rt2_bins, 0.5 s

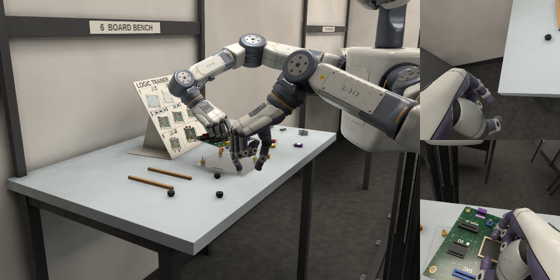R 496 -126 101, -32 -24 -92, -59 80 0, 19, tips 17 23 107, 17 69 108, 6 45 63, -10 43 56, -22 41 51. L 470 311 161, 0 0 -100, -100 0 0, 13, tips 15 -27 124, 15 -67 126, 7 -43 74, -10 -41 66, -22 -39 59. Base. Camera 573 1092 433, -3 -96 -27, -100 3 0

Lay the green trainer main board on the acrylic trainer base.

0 117 116 123 127 128 55 245 128 128 128 128 128 128 128 128 128 128 128 128 128 128 128 128 128 128 128 128 128 221 128 128 128 128 128 128 128 128 128 128 128 128 128 128 128 128 128 128
